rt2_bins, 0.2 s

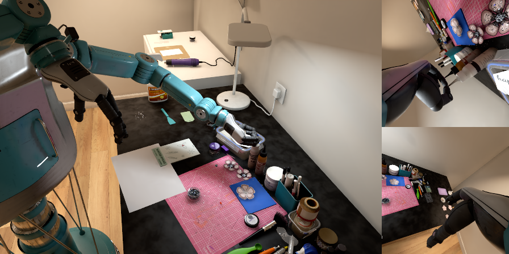R 404 71 443, 0 0 -100, 100 0 0, 96, tips 15 -12 123, 21 106 124, 4 106 125. L 618 566 154, 76 60 -23, -60 79 9, 0, tips 18 -37 106, 19 -53 108, 6 -44 69. Camera 771 -201 754, -40 69 -60, 87 50 0

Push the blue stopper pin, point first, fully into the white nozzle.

0 128 128 128 128 128 128 0 128 128 128 128 128 128 128 128 128 128 128 128 128 128 128 255 128 130 128 128 126 128 128 128 128
